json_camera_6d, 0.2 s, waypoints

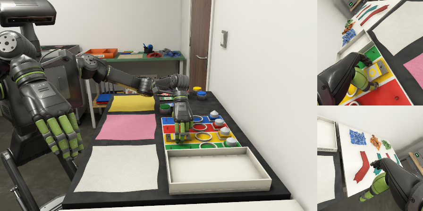R -215 79 509, 2 92 39, 77 24 -60, 96, tips 15 -12 123, 21 106 124, 4 106 125, -13 107 122, -28 104 102. L 81 122 917, 2 93 36, -4 -36 93, 63, tips 15 -8 124, 24 -86 126, 6 -86 126, -10 -40 65, -21 -39 58. Base. Camera 494, -2 -92 -38
{"right": {"position": [-0.215, 0.079, 0.509], "rotation": [0.640, -0.307, 0.705, 0.769, 0.235, -0.595], "gripper": 0.096, "thumb": [0.015, -0.012, 0.123], "index": [0.021, 0.106, 0.124], "middle": [0.004, 0.106, 0.125], "ring": [-0.013, 0.107, 0.122], "little": [-0.028, 0.104, 0.102]}, "left": {"position": [0.081, 0.122, 0.917], "rotation": [-0.999, 0.031, -0.026, -0.036, -0.360, 0.932], "gripper": 0.063, "thumb": [0.015, -0.008, 0.124], "index": [0.024, -0.086, 0.126], "middle": [0.006, -0.086, 0.126], "ring": [-0.010, -0.040, 0.065], "little": [-0.021, -0.039, 0.058]}, "base": [0.000, 0.000, 0.000]}

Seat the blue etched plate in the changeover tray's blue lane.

{"right": {"position": [-0.215, 0.078, 0.509], "rotation": [0.639, -0.307, 0.705, 0.769, 0.234, -0.595], "gripper": 0.096, "thumb": [0.015, -0.012, 0.123], "index": [0.021, 0.106, 0.124], "middle": [0.004, 0.106, 0.125], "ring": [-0.013, 0.107, 0.122], "little": [-0.028, 0.104, 0.102]}, "left": {"position": [0.080, 0.121, 0.918], "rotation": [-0.999, 0.027, -0.028, -0.036, -0.354, 0.935], "gripper": 0.063, "thumb": [0.015, -0.008, 0.124], "index": [0.024, -0.086, 0.126], "middle": [0.006, -0.086, 0.126], "ring": [-0.010, -0.040, 0.066], "little": [-0.021, -0.039, 0.060]}, "base": [0.000, 0.000, 0.000]}
